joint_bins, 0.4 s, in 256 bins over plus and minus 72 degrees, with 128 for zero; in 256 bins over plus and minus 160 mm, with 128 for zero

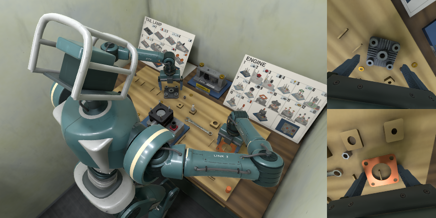R joints 91 59 -116 100 -89 70 39, 416 -317 31, -12 0 -99, 2 -100 -1, 81. L joints 85 27 -99 78 -92 78 90, 532 133 73, 0 0 -100, 61 -79 0, 110. Torso joints 356. Base. Camera -129 -464 947, 45 46 -77, 66 -75 -7

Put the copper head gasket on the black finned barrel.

142 132 137 141 135 145 137 179 128 128 128 128 128 128 128 254 128 128 128 128
